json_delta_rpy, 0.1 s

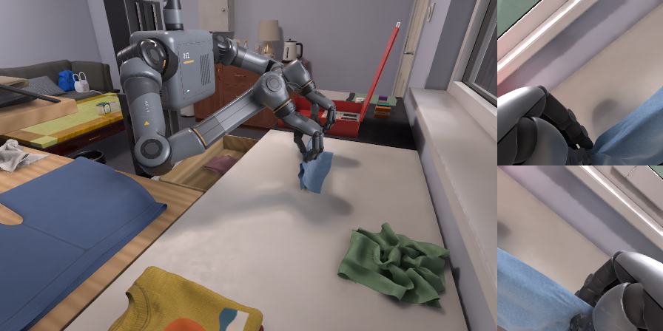R 567 -149 856, 7 0 -100, 100 -3 7, 0, tips 15 44 121, 24 55 124, 6 56 124, -13 51 121. L 575 83 859, 7 -1 -100, -100 3 -7, 0, tips 16 -43 122, 24 -55 125, 6 -55 124, -13 -50 121. Base. Camera 670 -877 1199, -32 82 -47, 93 37 0

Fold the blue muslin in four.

{"right": {"position": {"x": -4.4, "y": -0.5, "z": -4.0}}, "left": {"position": {"x": -3.7, "y": 0.1, "z": -4.1}}}
